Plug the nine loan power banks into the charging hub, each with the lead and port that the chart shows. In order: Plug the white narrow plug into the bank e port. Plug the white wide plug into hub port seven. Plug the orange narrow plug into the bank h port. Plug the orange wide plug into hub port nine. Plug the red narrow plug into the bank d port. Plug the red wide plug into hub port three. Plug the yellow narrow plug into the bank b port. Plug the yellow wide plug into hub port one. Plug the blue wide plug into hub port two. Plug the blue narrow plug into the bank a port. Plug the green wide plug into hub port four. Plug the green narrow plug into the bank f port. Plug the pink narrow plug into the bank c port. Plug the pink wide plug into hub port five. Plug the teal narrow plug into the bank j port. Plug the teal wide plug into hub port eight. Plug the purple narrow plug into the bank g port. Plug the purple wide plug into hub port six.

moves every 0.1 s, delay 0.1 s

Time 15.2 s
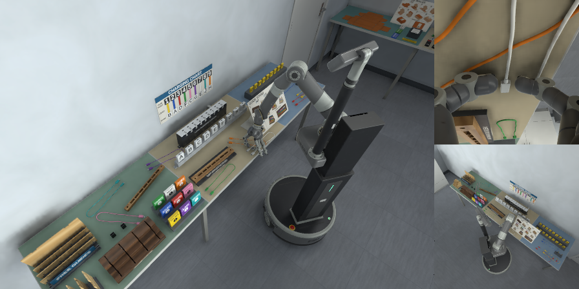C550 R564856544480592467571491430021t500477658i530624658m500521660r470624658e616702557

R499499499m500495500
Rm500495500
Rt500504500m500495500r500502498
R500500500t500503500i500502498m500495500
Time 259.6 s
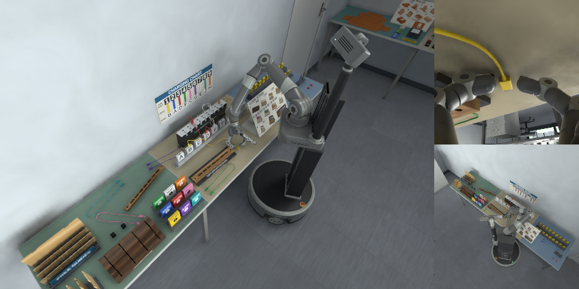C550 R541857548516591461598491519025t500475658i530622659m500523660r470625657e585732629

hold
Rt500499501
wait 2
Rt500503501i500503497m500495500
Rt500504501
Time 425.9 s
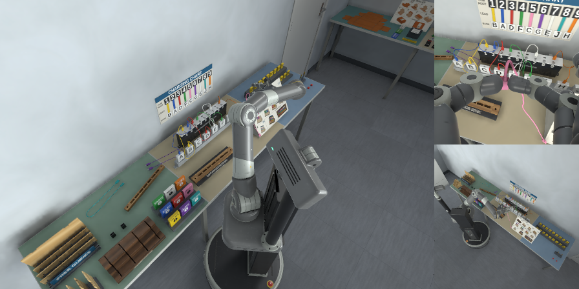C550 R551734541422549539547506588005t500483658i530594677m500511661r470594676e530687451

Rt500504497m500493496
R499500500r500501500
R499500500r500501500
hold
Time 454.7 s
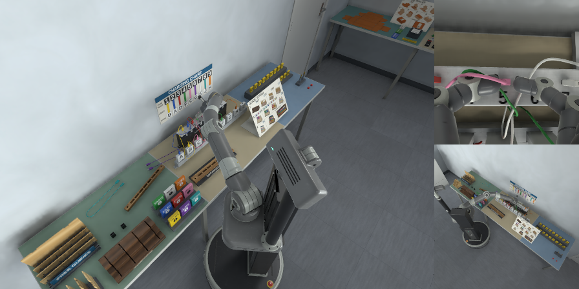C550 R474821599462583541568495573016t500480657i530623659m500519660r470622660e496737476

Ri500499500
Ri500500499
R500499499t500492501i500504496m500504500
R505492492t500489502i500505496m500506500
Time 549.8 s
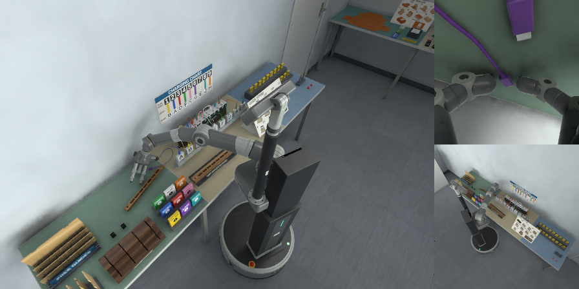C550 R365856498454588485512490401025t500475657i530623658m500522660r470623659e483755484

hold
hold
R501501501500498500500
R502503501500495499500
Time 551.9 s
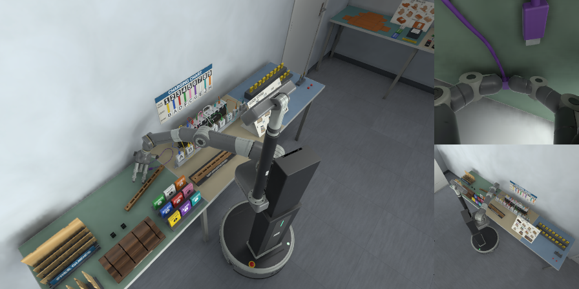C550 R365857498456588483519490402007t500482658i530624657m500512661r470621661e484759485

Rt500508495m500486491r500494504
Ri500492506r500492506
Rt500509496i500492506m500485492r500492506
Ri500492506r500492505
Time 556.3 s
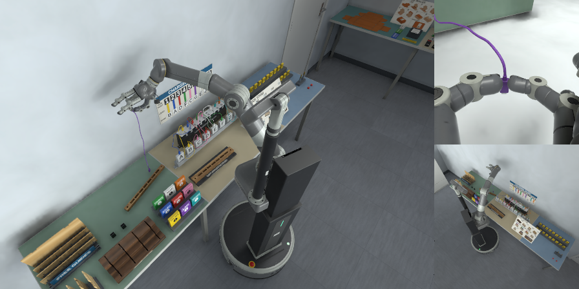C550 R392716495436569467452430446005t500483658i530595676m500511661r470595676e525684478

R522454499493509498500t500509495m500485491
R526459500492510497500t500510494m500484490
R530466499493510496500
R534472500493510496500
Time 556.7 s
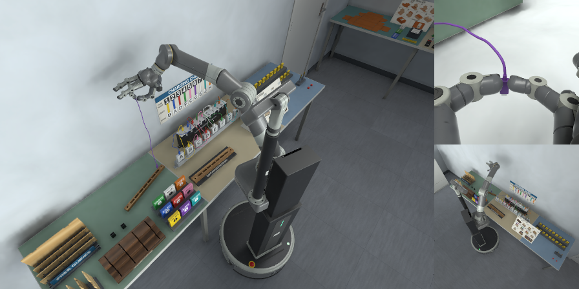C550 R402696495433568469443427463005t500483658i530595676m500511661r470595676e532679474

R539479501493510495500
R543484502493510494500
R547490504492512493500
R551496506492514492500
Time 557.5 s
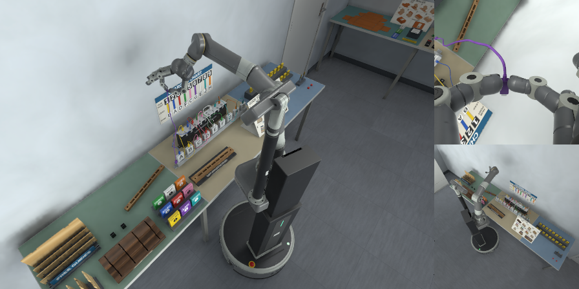C550 R444689499437575479423437509005t500483658i530595676m500511661r470595676e563667459

R559513515490522487500
R558514516490523487500
R558515518490525487500
R557515520490527487500e523502487
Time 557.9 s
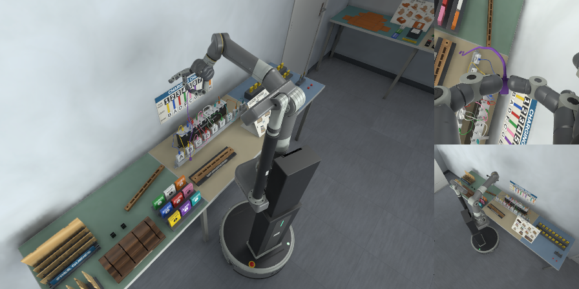C550 R470694505445582487423455545005t500483658i530595676m500511661r470595676e577666451

R557516521491528488500
R557516522491529488500
R557515523491530488500
R555515523492531489500
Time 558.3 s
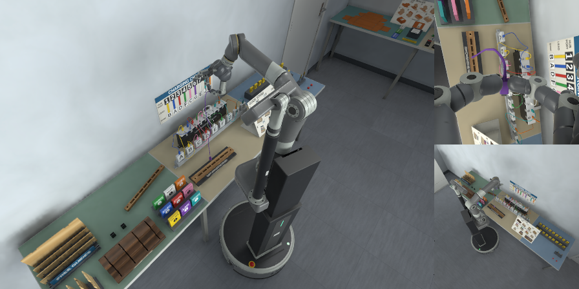C550 R496701514455589497445475580005t500483658i530595676m500511661r470595676e586667444

R556514524493531490500
R556512524493530491500
R553511523493529492500
R549510522494528493500
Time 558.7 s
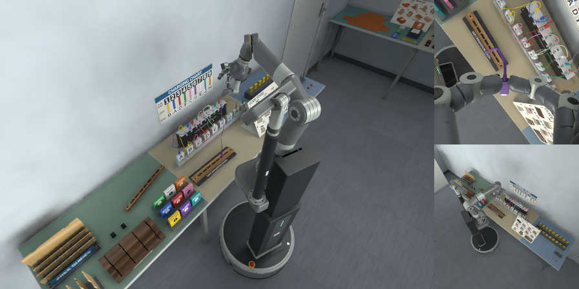C550 R521707524467594504486490599005t500483658i530595676m500511661r470595676e589668438

R545508519495526494500
R541507517496524494500
R537506517497522495500
R533505516497519496500
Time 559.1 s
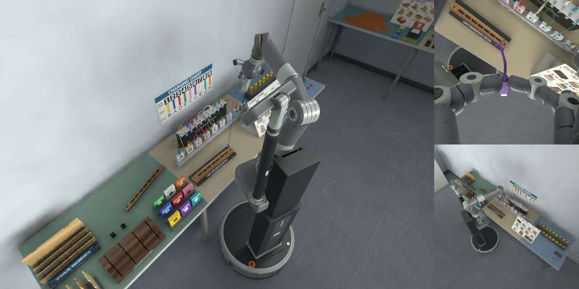C550 R540710532476597508524498597005t500483658i530595676m500511661r470595676e588668436

R529504513498516497500
R525503511498513497500
R521502509499509498500
R516502507499507499500
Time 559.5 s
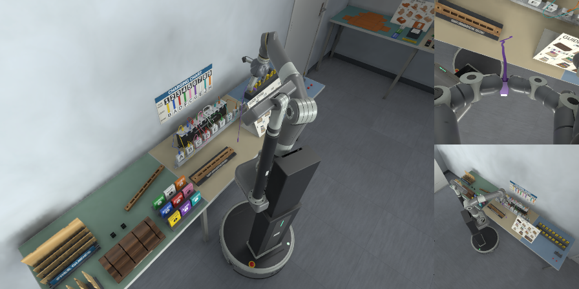C550 R552712537482598509546500589005t500483658i530595676m500511661r470595676e586667437

R513501505499506499500t500509495m500486492r500499500
R509500504500504499500t500506497i500499500m500491495
Rt500505497m500492495
R501500501500500499500
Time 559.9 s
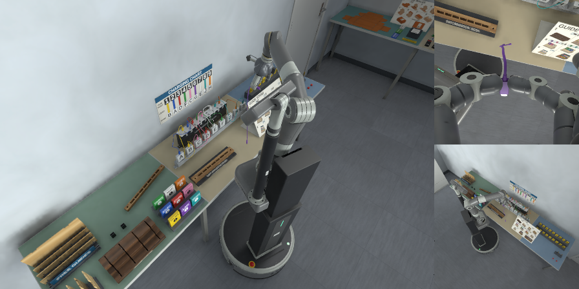C550 R557712540483598510552500585005t500483658i530594676m500511661r470594677e585667438

Ri500501500
R500500500
hold
hold
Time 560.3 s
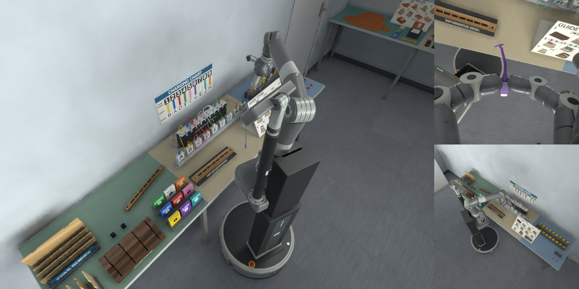C550 R558713540484598510552500585005t500483658i530595676m500511661r470594677e585667438

hold
hold
hold
hold
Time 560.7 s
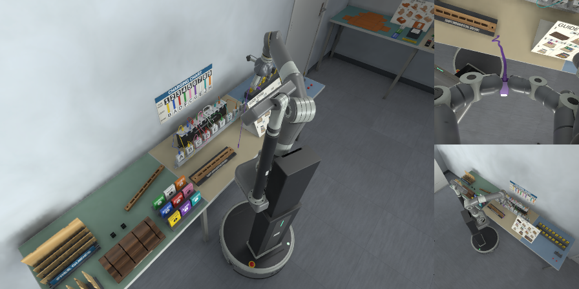C550 R558713540484598510552500585005t500483658i530595676m500511661r470594677e585667438

hold
hold
hold
hold
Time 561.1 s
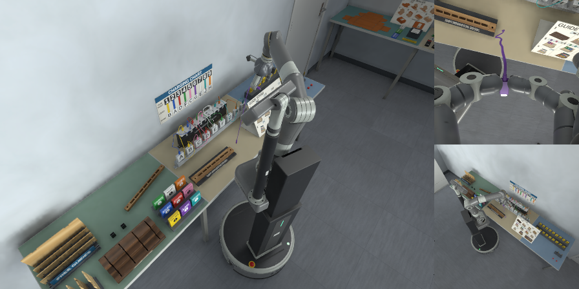C550 R558712540484598510552500585005t500483658i530595676m500511661r470594677e585667438

hold
hold
hold
hold
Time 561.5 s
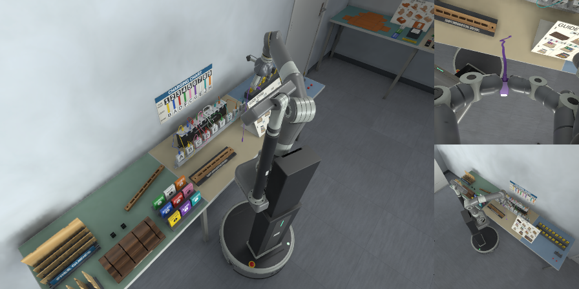C550 R558712540484598510552500585005t500483658i530595676m500511661r470594677e585667438

hold
hold
hold
hold
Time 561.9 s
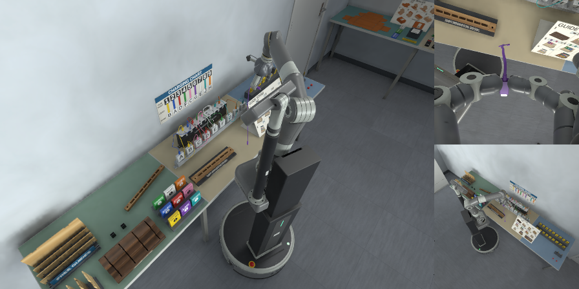C550 R558712540484598510552500585005t500483658i530595676m500511661r470594677e585667438

hold
hold
hold
hold
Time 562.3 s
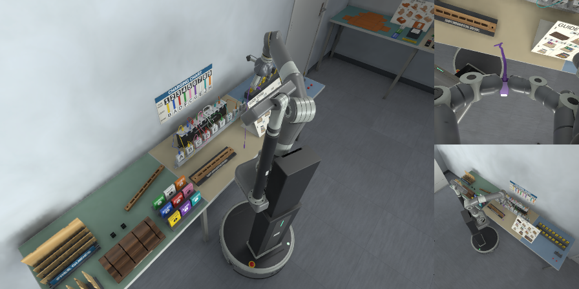C550 R558712540484598510552500585005t500483658i530595676m500511661r470594677e585667438

hold
hold
hold
hold
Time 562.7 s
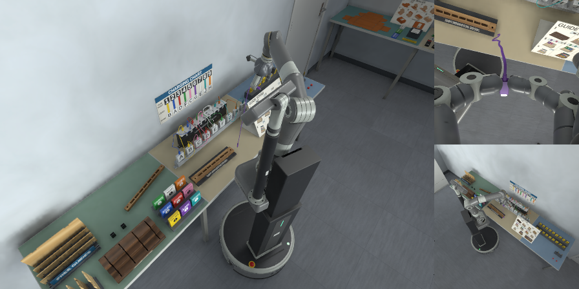C550 R558712540484598510552500585005t500483658i530595676m500511661r470594677e585667438

hold
hold
hold
hold
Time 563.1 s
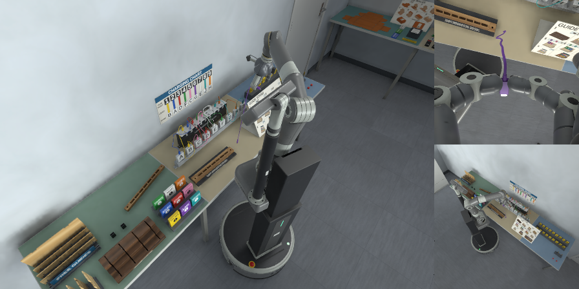C550 R558712540484598510552500585005t500483658i530595676m500511661r470594677e585667438

hold
hold
hold
hold
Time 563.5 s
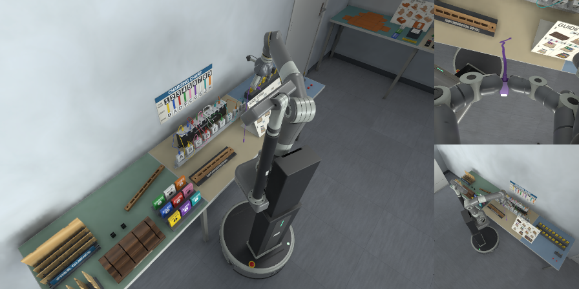C550 R558712540484598510552500585005t500483658i530595676m500511661r470594677e585667438

hold
hold
hold
hold
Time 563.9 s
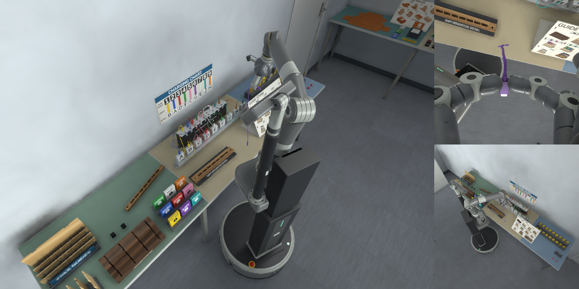C550 R558712540484598510552500585005t500483658i530595676m500511661r470594677e585667438

hold
hold
hold
hold
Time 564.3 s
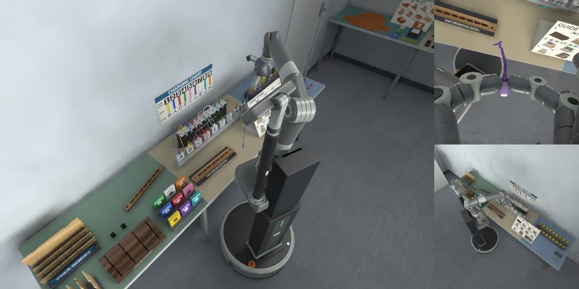C550 R558712540484598510552500585005t500483658i530595676m500511661r470594677e585667438

hold
hold
hold
hold
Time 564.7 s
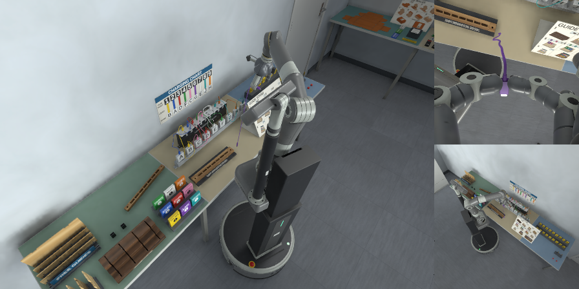C550 R558712540484598510552500585005t500483658i530595676m500511661r470594677e585667438

hold
hold
hold
hold
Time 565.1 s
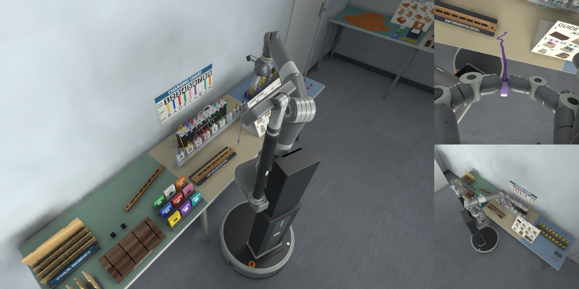C550 R558712540484598510552500585005t500483658i530595676m500511661r470594677e585667438

hold
hold
hold
hold
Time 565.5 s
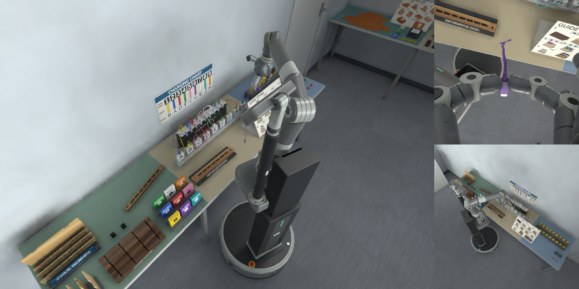C550 R558712540484598510552500585005t500483658i530595676m500511661r470594677e585667438

hold
hold
hold
hold
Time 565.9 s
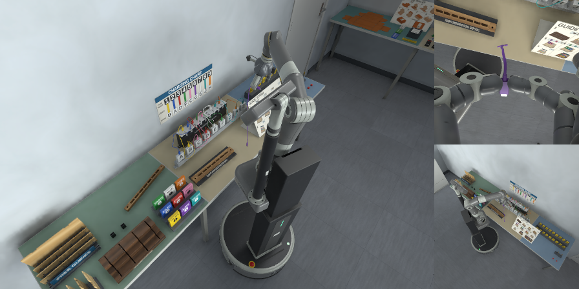C550 R558712540484598510552500585005t500483658i530595676m500511661r470594677e585667438

hold
hold
hold
hold
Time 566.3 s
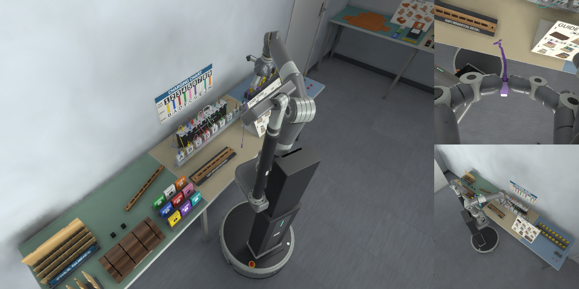C550 R558712540484598510552500585005t500483658i530595676m500511661r470594677e585667438

hold
hold
hold
hold
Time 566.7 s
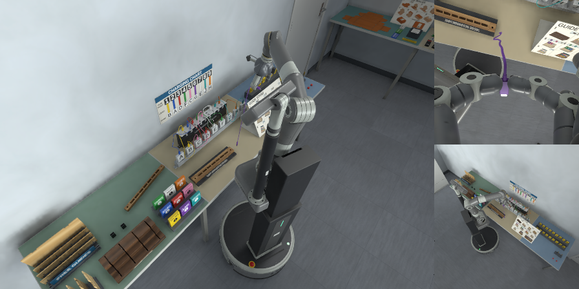C550 R558712540484598510552500585005t500483658i530595676m500511661r470594677e585667438

hold
hold
hold
hold
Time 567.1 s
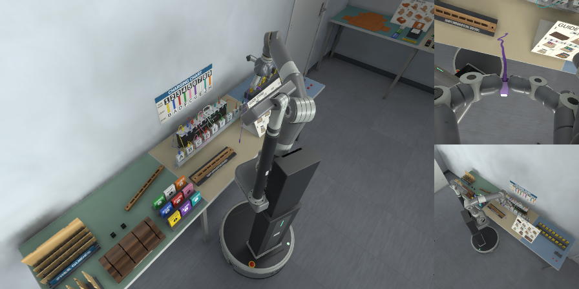C550 R558712540484598510552500585005t500483658i530595676m500511661r470594677e585667438

hold
hold
hold
hold
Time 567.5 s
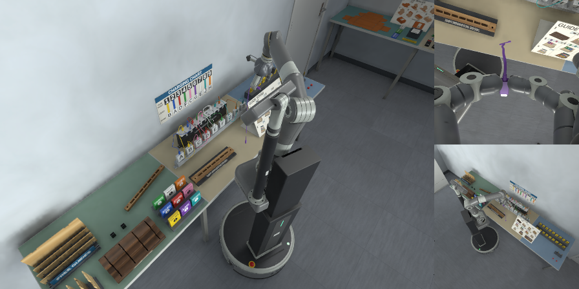C550 R558712540484598510552500585005t500483658i530595676m500511661r470594677e585667438

hold
hold
hold
hold
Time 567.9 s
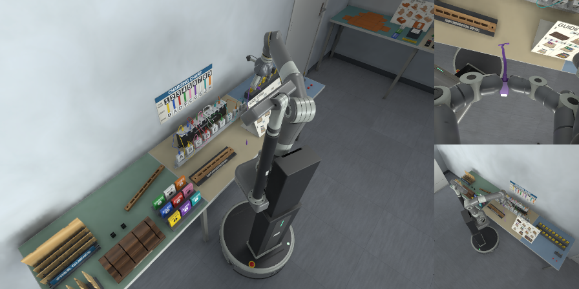C550 R558712540484598510552500585005t500483658i530595676m500511661r470594677e585667438

hold
hold
hold
hold
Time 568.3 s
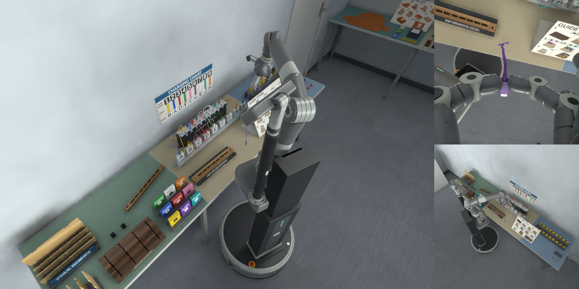C550 R558712540484598510552500585005t500483658i530595676m500511661r470594677e585667438

hold
hold
hold
hold
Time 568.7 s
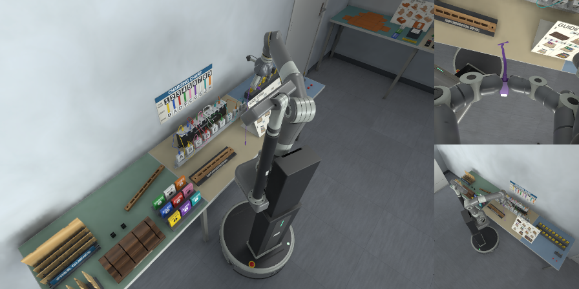C550 R558712540484598510552500585005t500483658i530595676m500511661r470594677e585667438

hold
hold
hold
hold
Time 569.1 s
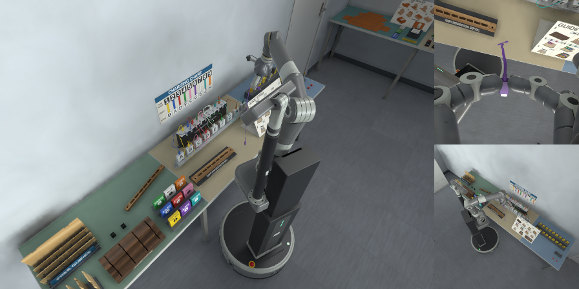C550 R558712540484598510552500585005t500483658i530595676m500511661r470594677e585667438

hold
hold
hold
hold
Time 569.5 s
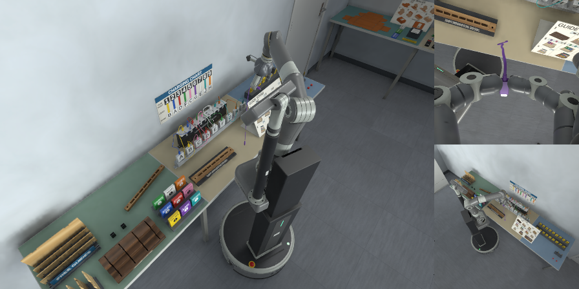C550 R558712540484598510552500585005t500483658i530595676m500511661r470594677e585667438

hold
hold
hold
hold
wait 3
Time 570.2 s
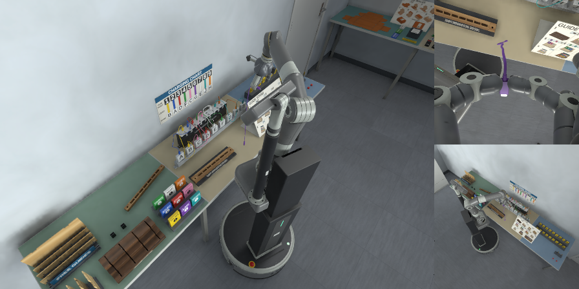C550 R558712540484598510552500585005t500483658i530595676m500511661r470594677e585667438

hold
hold
hold
hold
hold
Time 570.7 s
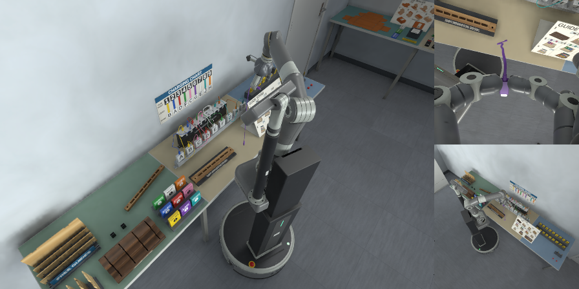C550 R558712540484598510552500585005t500483658i530595676m500511661r470594677e585667438

hold
hold
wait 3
R500513501
R500528502
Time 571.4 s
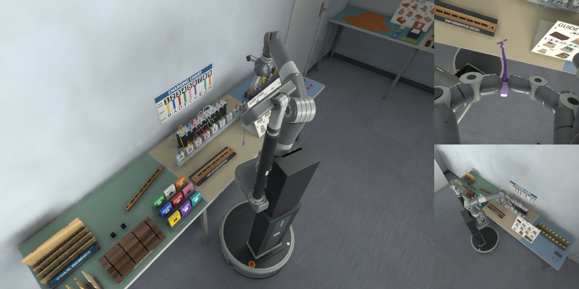C550 R558712540484598510552500585005t500483658i530595676m500511661r470594677e585667438

R498541505
R496549508501500501500t500506496m500491495r500501500
R493553514503498504500t500507496m500489494
R489553520507497507500t500508495m500488493
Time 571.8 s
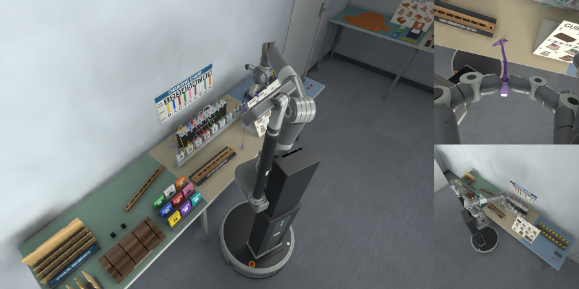C550 R557729542483598510552500586005t500483658i530595676m500511661r470594676e585667438

R484549527512498509500t500509495m500486492
R480544531516500511500t500510494m500485491
R479539533518502510500m500484490
R479535534519504509500
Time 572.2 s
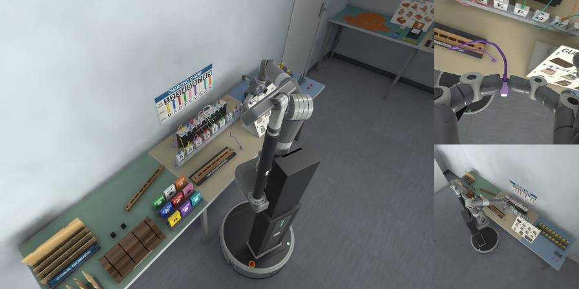C550 R549751553471593523549494587005t500483658i530595676m500511661r470595676e583667442

R478534534519505506500
R479534534519507503500
R481532531516507499500
R484530528514506496500
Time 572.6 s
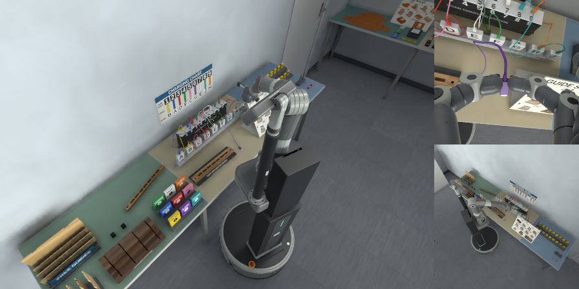C550 R540766569466581547556477580005t500483658i530595676m500511661r470595677e580666450

R484529528513506495500
R482532531513506492500
R480536535512506488500
R479538537510505488500
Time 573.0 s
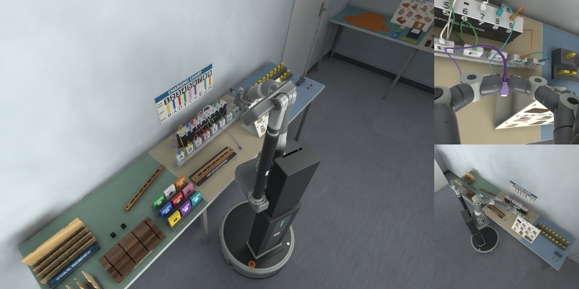C550 R533780582478574564559458569005t500483658i530595676m500511661r470595677e569667465

R477536537506503492500
R475531536497501501500
R474525534488499510500
R478521530484498514500
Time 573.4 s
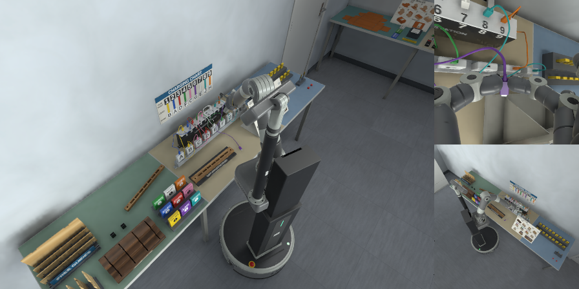C550 R524796599488572568558449564005t500483658i530595676m500511661r470595677e552675486

R483517527483498515500e513519542
R490519526483499516500e515523543
R501525527482501518500e520529549
R510528525484501516500
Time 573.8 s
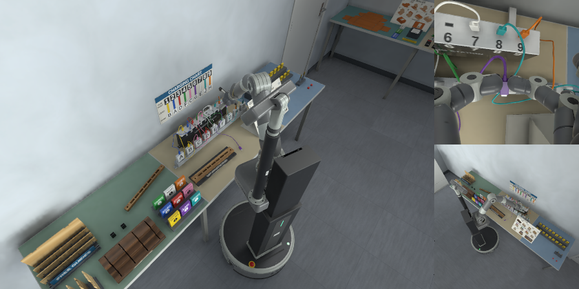C550 R516806610472583549565479573005t500483658i530595676m500511661r470595677e554684504

R511526518491501510500
R506519508
R501509502
hold
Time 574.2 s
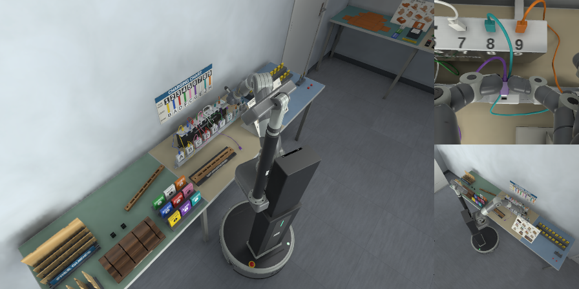C550 R520817617460584536568500574005t500483658i530595676m500511661r470597676e560694518

R500501500
hold
hold
Ri500510495m500483489r500510495
